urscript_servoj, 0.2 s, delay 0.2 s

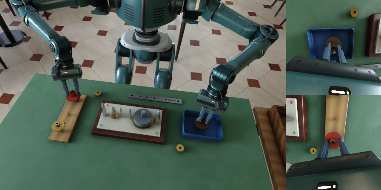R joints 74 72 -87 124 -113 68 39, 422 -272 923, 31 9 -95, 29 -96 0, 32. L joints 60 67 -69 111 -111 72 28, 473 301 914, 30 -9 -95, -27 -96 0, 17. Torso joints 413. Base. Camera 924 87 1586, -62 -6 -78, -13 99 3
servoj([1.2994, 1.2497, -1.5128, 2.1677, -1.9667, 1.1951, 0.6875]) # right
rq_move(180) # right
servoj([1.0556, 1.1634, -1.2008, 1.9333, -1.9371, 1.2525, 0.4834]) # left
rq_move(216) # left
set_torso([0.413])
set_base([0.000, 0.000, 0.0000])

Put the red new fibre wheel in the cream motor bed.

servoj([1.2996, 1.2500, -1.5119, 2.1679, -1.9658, 1.1958, 0.6870]) # right
rq_move(254) # right
rq_move(181) # left
